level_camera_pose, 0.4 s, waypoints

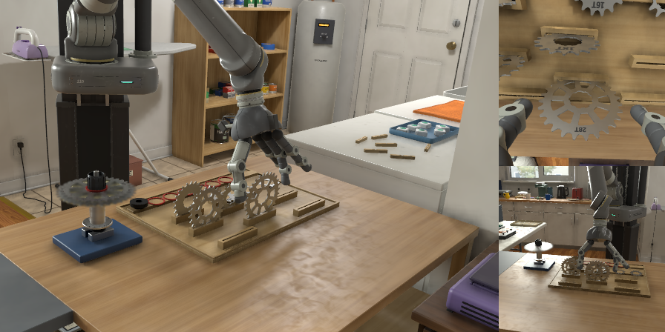R 61 433 1143, 22 96 -19, 67 -1 74, 131, tips 0 -78 176, 30 123 159, 0 76 178, -30 125 157. Base. Camera 529, 2 32 95, 100 -7 0
R515608536522596481567499574131t500500500i500500500m500500500r500500500 B500500500

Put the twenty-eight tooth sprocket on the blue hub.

R515613536522596481567499574132t500499500i500502498r500499500
